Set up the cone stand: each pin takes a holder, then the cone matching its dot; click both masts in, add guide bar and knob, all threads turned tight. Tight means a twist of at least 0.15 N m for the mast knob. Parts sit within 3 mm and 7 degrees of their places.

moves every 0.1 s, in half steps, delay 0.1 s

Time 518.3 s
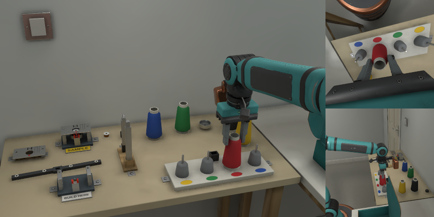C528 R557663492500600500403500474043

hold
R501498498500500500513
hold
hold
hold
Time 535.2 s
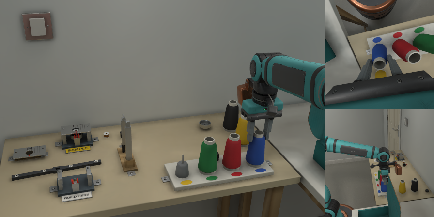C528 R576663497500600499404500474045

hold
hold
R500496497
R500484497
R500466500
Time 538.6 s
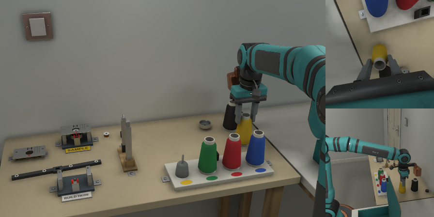C528 R574667532500600500403500474043

hold
R498498499500500500493
R500498497500500500504
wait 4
R498484499
R494466498
R471440495
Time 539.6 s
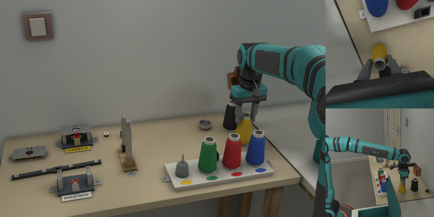C528 R574666532500600500403500474043

R443422489
R413414478
R393418468
R384426458
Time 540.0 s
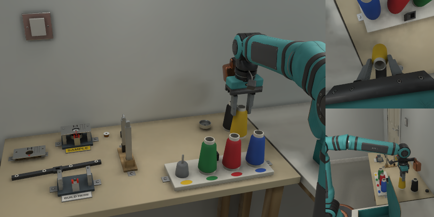C528 R565656530500600500403500474043

R382434446
R382440436
R385446423
R389452414
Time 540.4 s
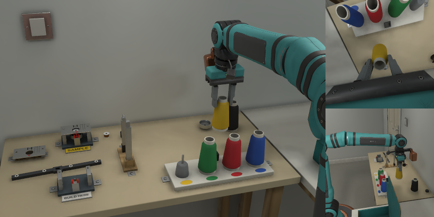C528 R547646523500600500403500474043

R395458403
R405464394
R413472384
R425480375
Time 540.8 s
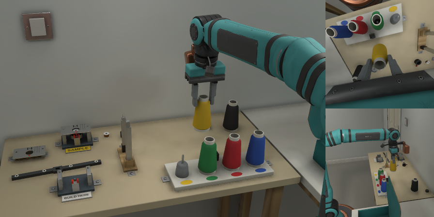C528 R531640508500600500403500474043

R434492370
R449516374
R461544384
R477580416
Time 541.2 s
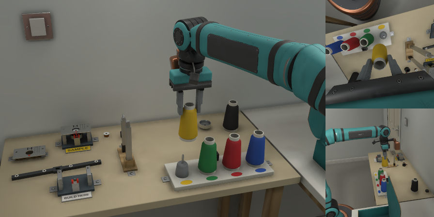C528 R521639489500600501403500474043

R490606451
R498612480
R501600493
R501572496500500500500
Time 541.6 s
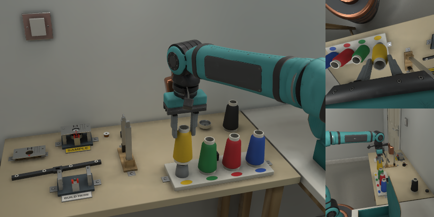C528 R518655482500600500403500474043

R502546497
R501524498
hold
R501502498
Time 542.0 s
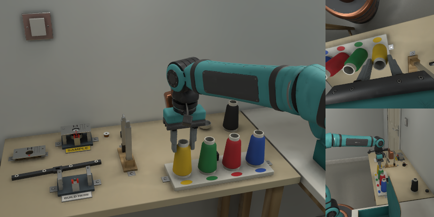C528 R518663481500600500403500474043

hold
hold
hold
R501498498500500500512
hold
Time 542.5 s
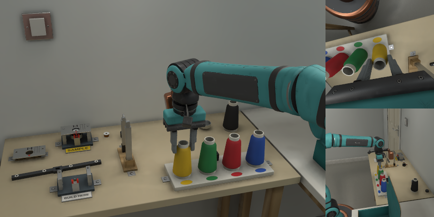C528 R518663481500600500403500474049

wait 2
R501496498
R501482498
R502464501500498500500
R501432511501492498500
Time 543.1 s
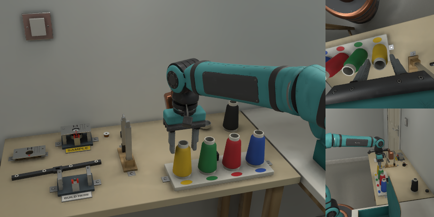C528 R519662481500600500403500474055

R502412530502484497500
R505416565505468496500
R511436603508452496500
R521462630512436494500
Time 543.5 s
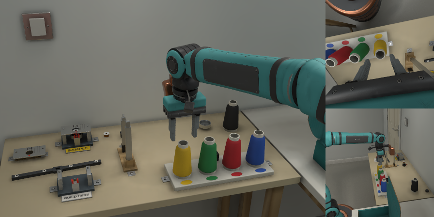C528 R519650487501600502406502465055

R527482645513426493480
R534496645516418495500
R538504646518414496500
R544510643518412499500
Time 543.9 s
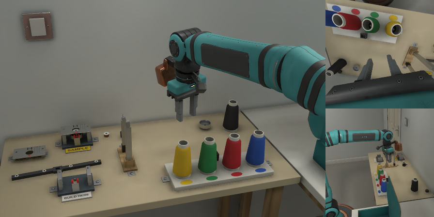C528 R523647509502600509427508432035

R549512639520412500500
R553518637519412502500
R558520634519412505500
R562524632518416506500
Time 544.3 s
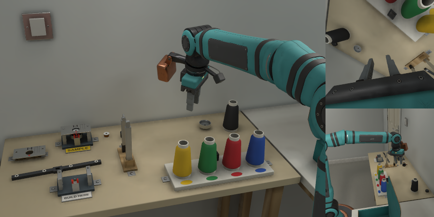C528 R530650530495598518465515407035

R569528627517420508500
R572532622514428508500
R578534619512436507500
R582538612508454506500
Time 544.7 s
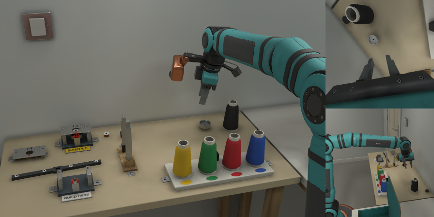C528 R540654550483596521505522403035

R588540609505472504500
R593546602
R596552598503494500500
R598560589
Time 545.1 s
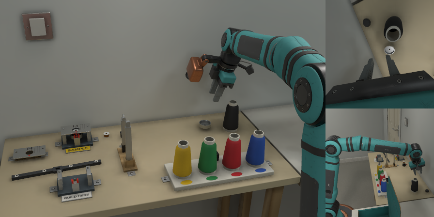C528 R554661567477595520520525405035

R594570578
R574574558
R549572535
R523556516
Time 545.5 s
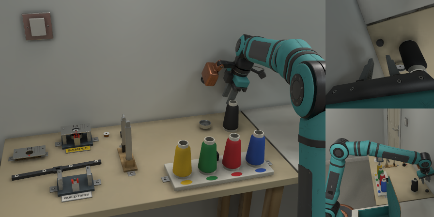C528 R568672579477595520521525406035

R509536505
R503518500
hold
hold
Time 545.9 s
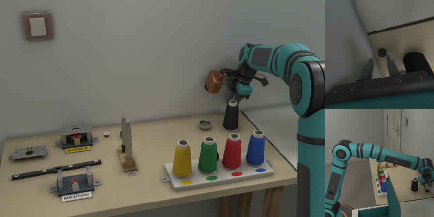C528 R570678580477595521521525406035

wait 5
R498496496
hold
hold
R500510497
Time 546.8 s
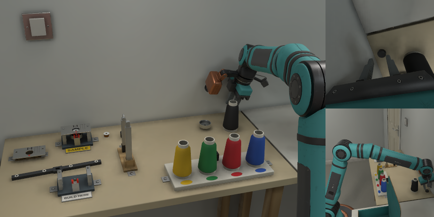C528 R569679580477595521521526406035

R501524498
R501538498
R501542498
R500530497
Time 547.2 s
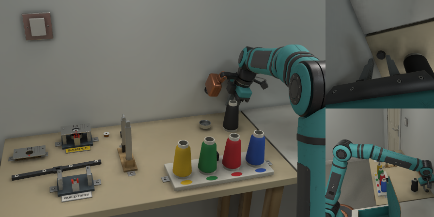C528 R570683580477595521521525406035

hold
hold
R500498497500500500485
hold
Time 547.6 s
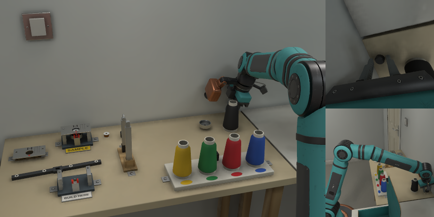C528 R569686580477595521521526406032

hold
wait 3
R500482497
R498462496500502500500
R490426487500504500500
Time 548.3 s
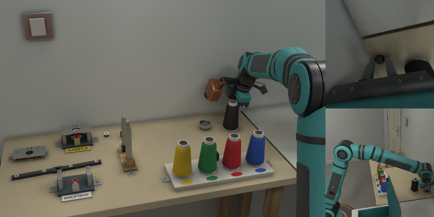C528 R570685580477595521521525406028

R481398472500506500500
R466384453500508500500
R453382433500510500500
R441394416500510500500
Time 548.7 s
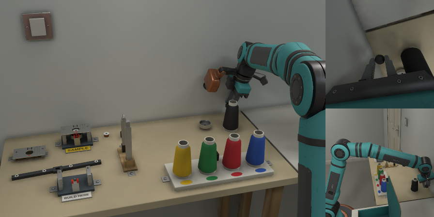C528 R566671576478595521518525405028

R432406404500512500500
R426418397500512500500
R422428391500512500500
R419438386500514500500
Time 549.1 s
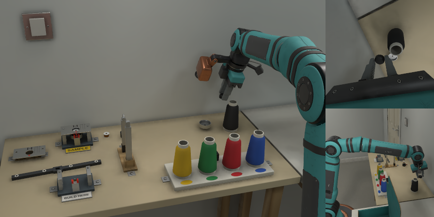C528 R556657562480595523512525404028

R416446384500514500500
R415452381500514500500
R415460381500514500500
R415466378499516502500
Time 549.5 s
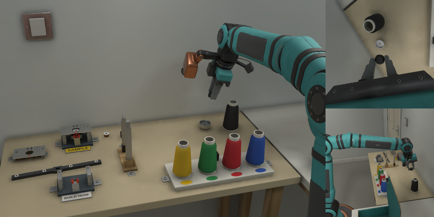C528 R543649545482595524505526403028

R412472378499516502500
R413480377499516502500
R413486377500514500500
R413492377500514500500
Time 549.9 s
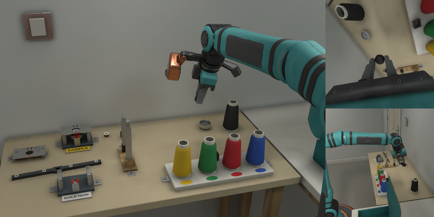C528 R530645527484595526496525403028

R413498377500514500500
R412506378499516502500
R414516380499516502500
R414526380500514503500
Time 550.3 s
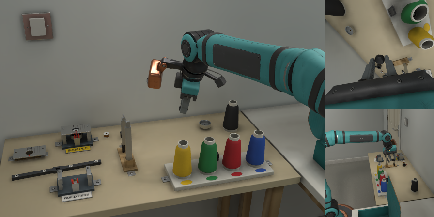C528 R516645508486595527489526404028

R417536382500514503500
R420550385500512500500
R424564390499512502500
R431582400499512502500
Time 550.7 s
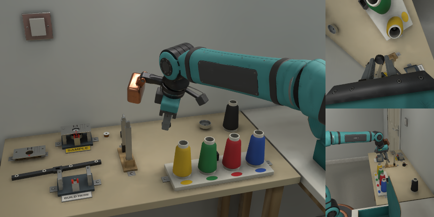C528 R505650493487595528482526405028

R439598412499512502500
R454616432499512502500
R466628449500510500500
R481624470
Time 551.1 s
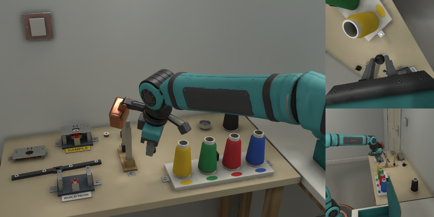C528 R493667478489595529475526407028

R491610483
R498580493
R501552496
R501526498
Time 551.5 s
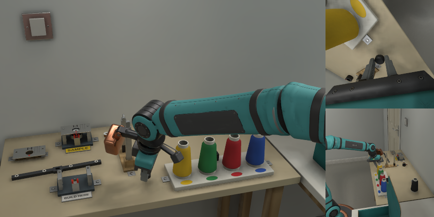C528 R491683475490595529473526407028

hold
hold
R503500500
hold
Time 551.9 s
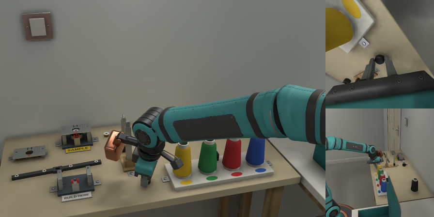C528 R491686475490595529473526407028

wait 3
R503498500
hold
hold
R503498500500500500510
R503498500500500500509
hold
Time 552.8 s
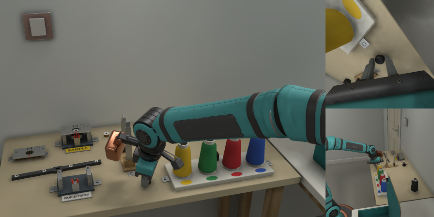C528 R492686475490595529473526407038

hold
R501490498
R501476498
R494450498497506500500
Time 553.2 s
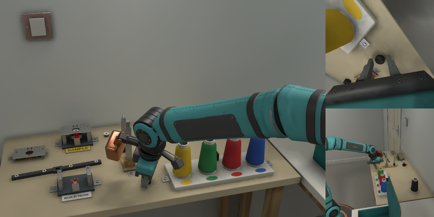C528 R492685475490595529473526407037

R481422495496516499500
R465402493491528498500
R454396494490538497500
R448398495487544497500
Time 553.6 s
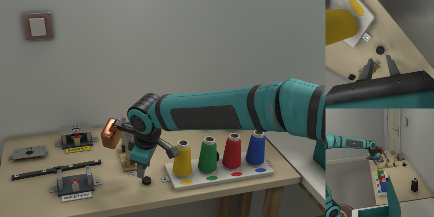C528 R489675474493596527465523409037

R448404498487548497500
R452408503486548499500
R458412508486548499500
R462414513486548502500
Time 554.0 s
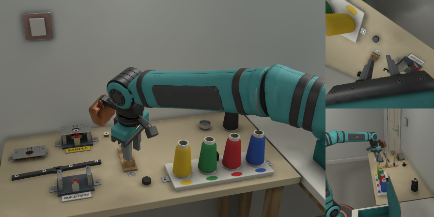C528 R480658475501598520442517421037

R466416517486548502500
R472416524488548503500
R475418532488548503500
R484420543486548505500
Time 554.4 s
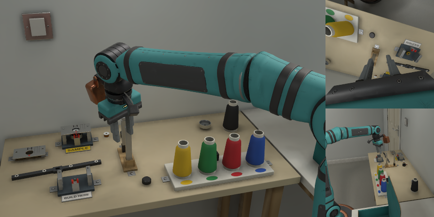C528 R475646478504599512423511437037

R494422554486548505500
R507438566487548507500
R519462576488546506500
R526496574489542507500
